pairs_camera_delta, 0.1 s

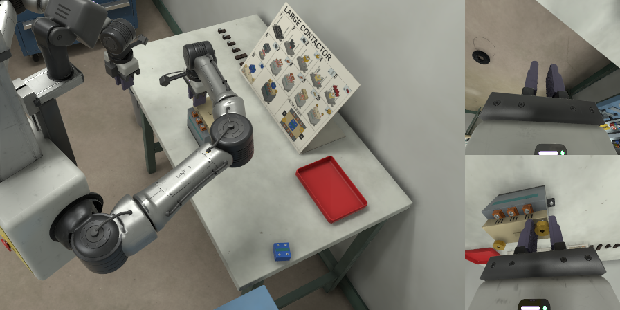R -111 -178 1422, -9 59 80, -46 -74 49, 24. L -326 -221 1380, -9 58 81, 74 58 -34, 18. Base. Camera 1188, 9 -58 -81

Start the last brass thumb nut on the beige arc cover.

R: position x=+0 y=+0 z=+0 rotation rx=+0.0 ry=+0.1 rz=-0.1 grip=-4 | L: position x=+0 y=+0 z=+0 | base forward=+0 left=+0 turn_left=+0.0
